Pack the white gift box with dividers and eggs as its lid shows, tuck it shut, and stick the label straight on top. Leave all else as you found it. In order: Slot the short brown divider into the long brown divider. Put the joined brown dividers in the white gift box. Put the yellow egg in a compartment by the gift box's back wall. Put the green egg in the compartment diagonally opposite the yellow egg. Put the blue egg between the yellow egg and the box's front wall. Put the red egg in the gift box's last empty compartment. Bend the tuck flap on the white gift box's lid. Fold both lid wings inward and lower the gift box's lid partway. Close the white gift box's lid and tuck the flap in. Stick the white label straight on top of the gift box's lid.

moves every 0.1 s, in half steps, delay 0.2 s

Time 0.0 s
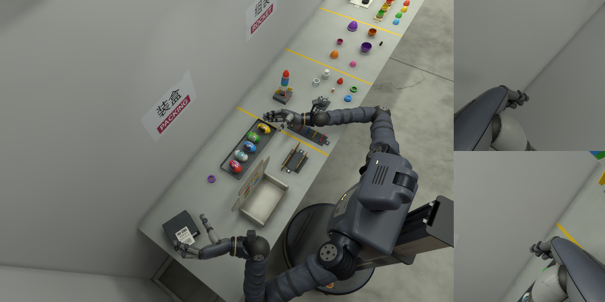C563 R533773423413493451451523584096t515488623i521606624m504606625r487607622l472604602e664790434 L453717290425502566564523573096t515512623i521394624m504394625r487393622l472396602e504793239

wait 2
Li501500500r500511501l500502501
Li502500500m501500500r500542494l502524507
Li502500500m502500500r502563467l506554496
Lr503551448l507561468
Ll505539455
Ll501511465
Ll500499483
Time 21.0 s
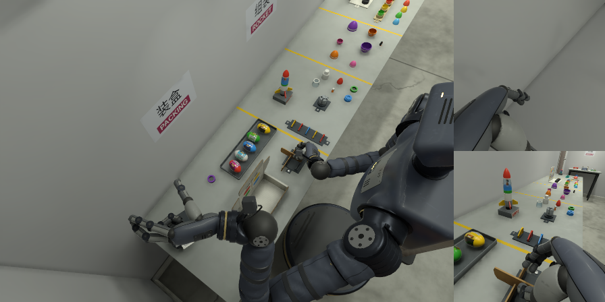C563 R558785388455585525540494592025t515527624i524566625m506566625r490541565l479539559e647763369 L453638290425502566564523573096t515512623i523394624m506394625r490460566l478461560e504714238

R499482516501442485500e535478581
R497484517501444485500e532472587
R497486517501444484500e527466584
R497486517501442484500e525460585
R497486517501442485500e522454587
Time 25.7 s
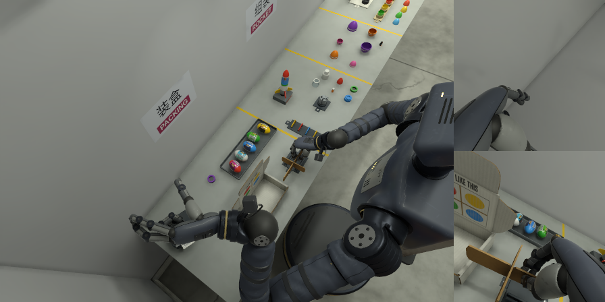C563 R554774370487598483420500560000t515541624i523554625m506554625r490540561l479539555e646751405 L453637290425502566564523573096t515512623i523394624m506394625r490460566l478461560e504714239

R410488418r500501498l500501498e384522434
R396496431e387508437
R395506444e401498443
R419530462r499501498l500501499
R448548476
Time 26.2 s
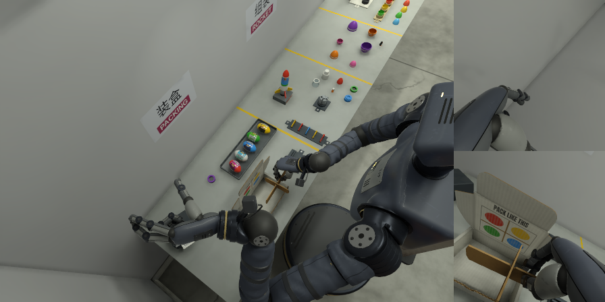C563 R529772349488598483420500560000t515541624i523554625m506554625r490541558l479540552e616757386 L453638290424502566564523573096t515512623i523394624m506394625r490460566l478461560e504714238

R478536490
Rt501515495r500502499l500501499
hold
hold
hold
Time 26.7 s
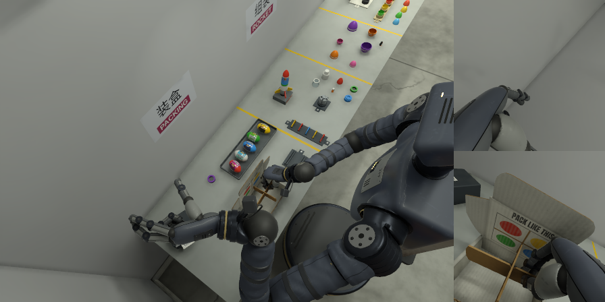C563 R522779345487598483420500560000t515541624i523554625m506554625r490543556l478541551e612757382 L453637290425502566564523573096t515512623i523394624m506394625r490460566l478461560e504714238

R500522498499500504500
R499544496499502506500
R502554498500504508500
R502550498500504508500
R502548500499502506500e517504503
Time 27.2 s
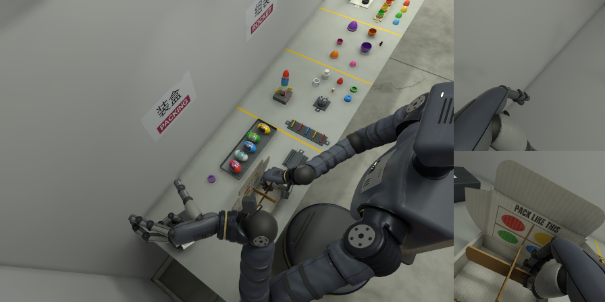C563 R522786345483597483421497561000t515541624i523554625m506554625r490543556l478542551e616758381 L453637290425502566564523573096t515512623i523394624m506394625r490460566l478461560e504714238

R500546500
R498540502
R500530500
R502516500
R502506500
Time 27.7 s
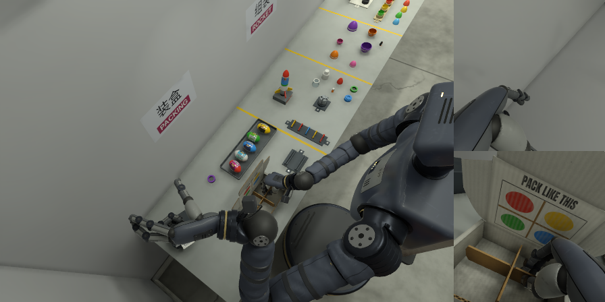C563 R521798345480597483421495561000t515541624i523554625m506554625r490543556l478542551e620759381 L453638290425502566564523573096t515512623i523394624m506394625r490460566l478461560e504714238

hold
hold
Rt501511496i499494498m500495498
Rt500504498i500498499m500498499
Rt500499500i500501500m500501500
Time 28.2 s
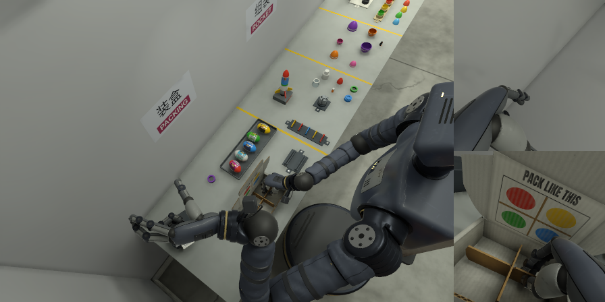C563 R522798345480596483421494561000t515541624i523554625m506555625r490543556l478542551e620759381 L453637290425502566564523573096t515512623i523394624m506394625r490460566l478461560e504714238

Rt500498500i500502500m500502500
Rt500497500i500503500m500503500
Rt500496500i500504500m500504500
Rt500492500i500507500m500507500r500498504l500499504
Rm500505500l500499503
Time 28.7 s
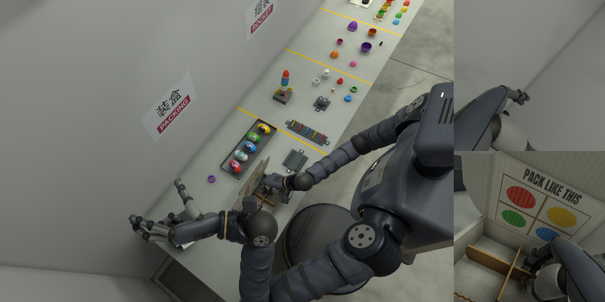C563 R522799345480597483421495561005t515538624i524557625m506558625r490543556l478542551e620759381 L453638290425502566564523573096t515512623i523394624m506394625r490460566l478461560e504714238

Rr500498507l501498506
Rr500500504l501499503
R500498500r500500504l500500503
R500488500r500500502l500500502
R500478500r500500502l501499502
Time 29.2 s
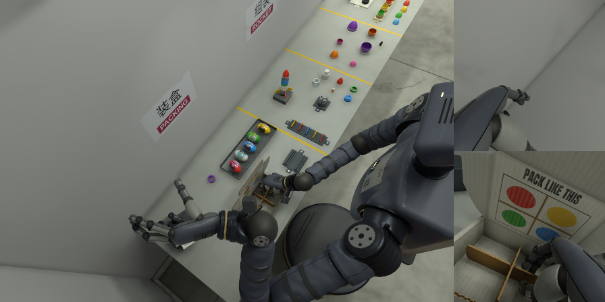C563 R522798345480597483421495561017t515531624i524563625m506563625r490541563l478540557e620759381 L453637290425502566564523573096t515512623i523394624m506394625r490460566l478461560e504714238

R500468500r500500502l501500501
R500460500l501500501
R507448496r500499501l500500501e491498504
R518438488e492498502
R541440471e506504491
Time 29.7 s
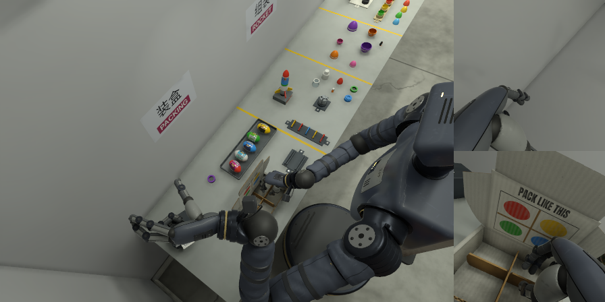C563 R522789344480596483421495561017t515531624i524563625m506563625r490541566l479539559e619759382 L453638290425502566564523573096t515512623i523394624m506394625r490460566l478461560e504714238

R562448455e518508480
R566462452e524510479
R557476460e522508479
R532490477e514506487
R509498494e504502497
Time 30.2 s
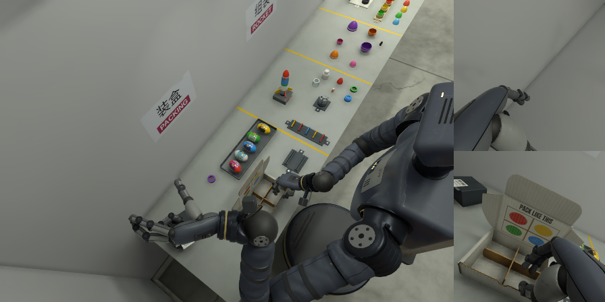C563 R537776334480596483421495561017t515531624i524563625m506563625r490540566l479539560e623761377 L453637290425502566564523573096t515512623i523394624m506394625r490460566l478461560e504714238

hold
R500500500
B500500501
B500500511
B500500528
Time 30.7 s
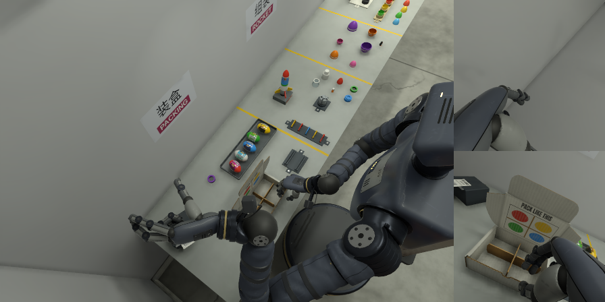C563 R538776333480596483421495561017t515531624i524563625m506563625r490540566l479539560e623761377 L453638290425502566564523573096t515512623i523394624m506394625r490460566l478461560e504714238

B500500544
R499500496 L500500492 B500500550
B500500545
B500500530
L502500508
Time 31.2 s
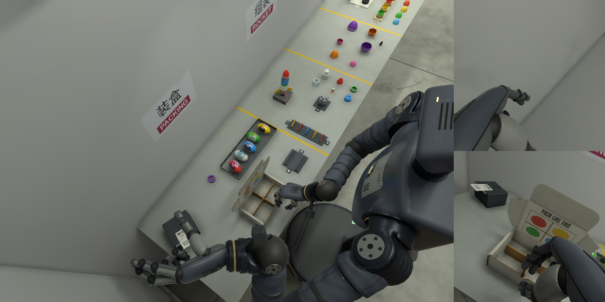C563 R535776320483597480413495549017t515531624i524563625m506563625r490540566l479539560e613761376 L457637264416502554553522582096t515512623i523394624m506394625r490460566l478461560e515714222

R501500506 L498500513
hold
hold
R500500498
hold
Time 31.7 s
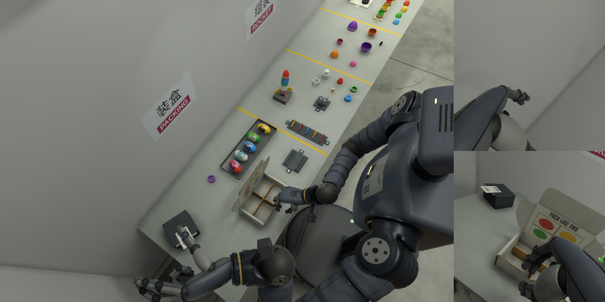C563 R534776319483596480412495547017t515531624i524563625m506563625r490540566l479539560e611761376 L458638263415502552551523583096t515512623i523394624m506394625r490460566l478461560e516714220

L502498500
hold
hold
hold
R506482531504502497500t500493500i500506500m500507500
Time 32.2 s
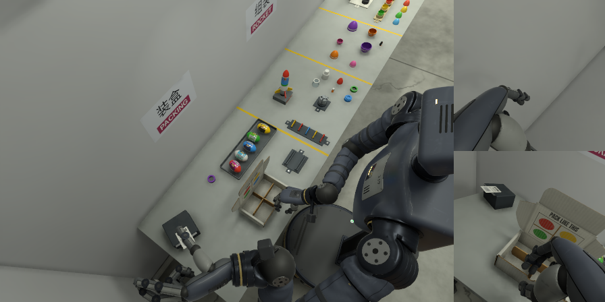C563 R534776319483596480412495547017t515531624i524563625m506563625r490540566l479539560e611761376 L458637263415502552551523583096t515512623i523394624m506394625r490460566l478461560e516714220

R512464567507502494500t500485500i500515500m500515500
R514452591511502492500t500478500i500522500m500522500
R515446603514504489500t500474500i500525500m500525500e486484554
R514448609516506489500i500518500m500518500e481480557
R510452610518506486500e481476557
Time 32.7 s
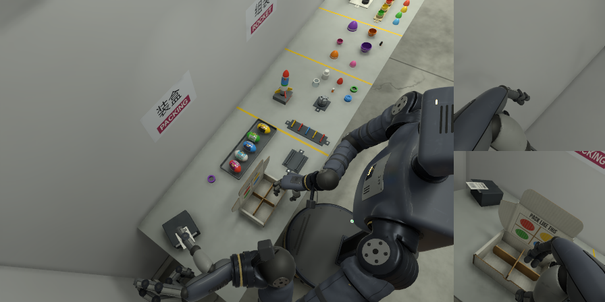C563 R538766338489599487413496549061t514509624i524585626m506585625r490540566l479539560e611759386 L458637263415502552551523583096t515512623i523394624m506394625r490460566l478461560e516714220

R506458611519504484500e481474557
R501464614522504485500e498488529
R495476617522506485500e517512482
R490488618521508483500e516516470
R483504618521506483500e507498505
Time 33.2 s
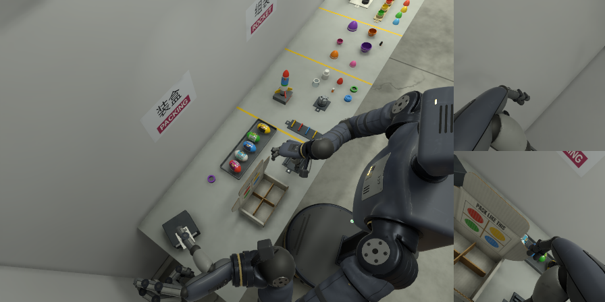C563 R539756370502600505415498553082t514499624i524595626m506595625r490540566l479539560e610756394 L458637263415502552551523583096t515512623i523394624m506394625r490460566l478461560e516714220

R473518616522506485500
R462532614522506485500
R457546607522506485500
R455554599520506488500
R452558596518506490500
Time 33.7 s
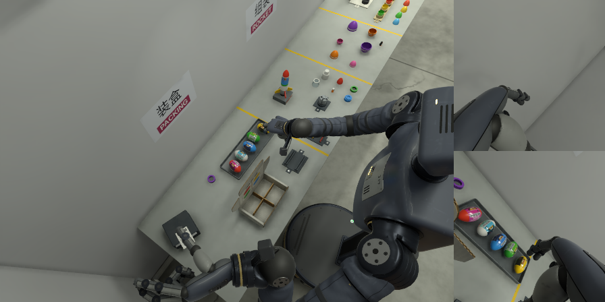C563 R532762402518596524418501558082t514499624i524595626m506595625r490540566l479539560e610752402 L458637263415502552551523583096t515512623i523394624m506394625r490460566l478461560e516714220

R454564593516504491500
R457570588514504491500
R473576567511502494500
R490574541507500496500e505500503
R499546516e507500503
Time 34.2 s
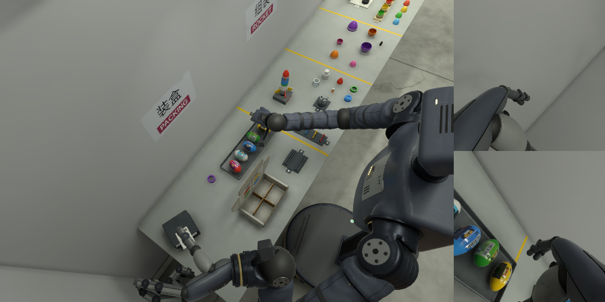C563 R521779426529589535421501561082t514499624i524595626m506595625r490540566l479539560e606749406 L458637263415502552551523583096t515512623i523394624m506394625r490460566l478461560e516714220

R500516502
R502502498
hold
R500506500
R504528501
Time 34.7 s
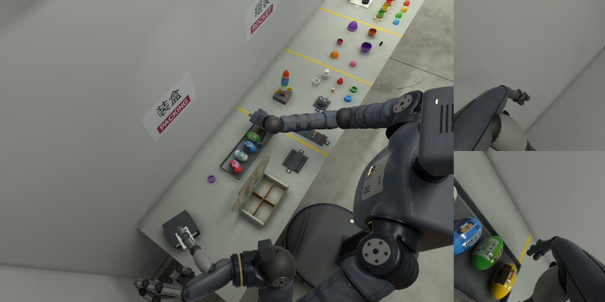C563 R521785429529588537421500561082t514499624i524595626m506595625r490540566l479539560e607749406 L458637262415502552551523583096t515512623i523394624m506394625r490460566l478461560e516714220

R509548502502498500500
R509552504
R507546507500498502500
R506538507
R506528507
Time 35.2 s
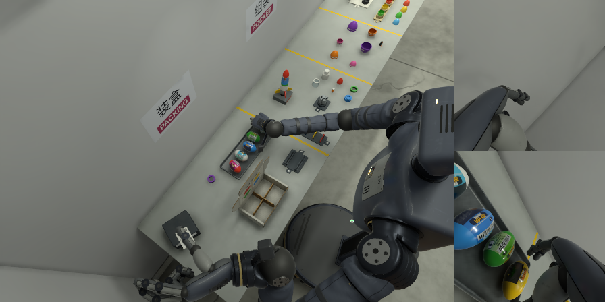C563 R523796430528588538420500560082t514499624i524595626m506595625r490540566l479539560e609751405 L458637262415502552551523583096t515512623i523394624m506394625r490460566l478461560e516714220

R503514504
hold
hold
Rt501505500i500497500m500496500
Rt501506500i500496500m500495500
Rt500506500i500496500m500495500
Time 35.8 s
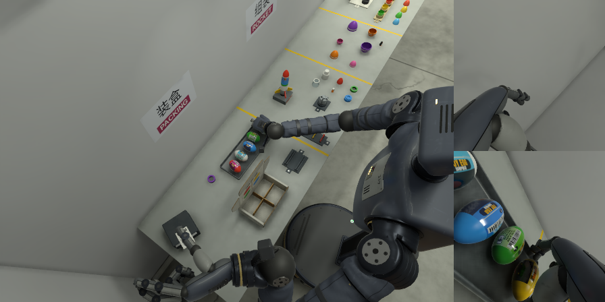C563 R523800431528588538420499560080t515499624i524594626m506594625r490540566l479539560e610751404 L458637262415502552551523583096t515512623i523394624m506394625r490460566l478461560e516714220

Rt500506500i500496500m500495500
Rt500506500i500496500m500495500
Rt500501500i500496500m500499500
Ri500496500
Ri500496500
Rt500504500i500501500m500499500
R500500500t500510500i500499500m500496500r500500498l500500499
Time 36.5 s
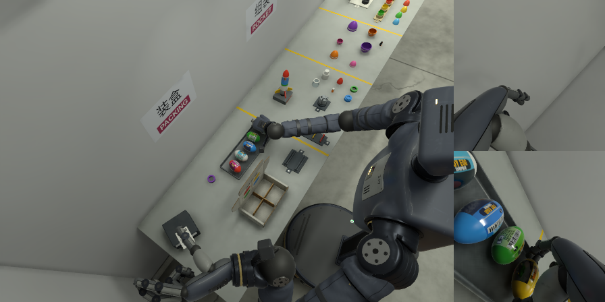C563 R523800431528588538420499560068t515505624i524587626m506589625r490540566l479539560e610751404 L458637263415502552551523583096t515512623i523394624m506394625r490460566l478461560e516714220

R500498500t501513500i499497500m500495500r500500497l501500497
R498486498i499495500
R497472496i499494500m500493499r500500497l501501497
R497460495500498500500t500510500r500500497l501500497
R494448491500494500500l500500498
